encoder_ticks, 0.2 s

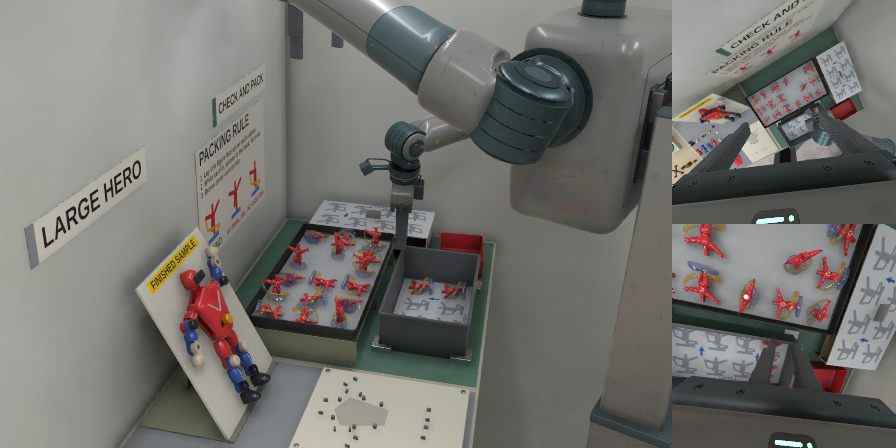R joints 53 45 -81 114 -128 92 43, 509 -264 129, 7 -17 -98, 43 -88 18, 29. L joints 111 0 -89 66 -71 99 -112, 629 -91 585, 0 0 -100, 0 -100 0, 128. Torso joints 912. Base. Camera -278 1175 907, 51 -75 -41, -82 -57 2
2654,2557,1124,3340,587,3092,2534,29,3311,2046,1037,2798,1238,3178,773,128,912,0,0,2048

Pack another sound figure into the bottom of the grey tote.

2699,2487,1131,3256,592,3127,2515,29,3312,2046,1037,2798,1238,3178,773,128,912,0,0,2048
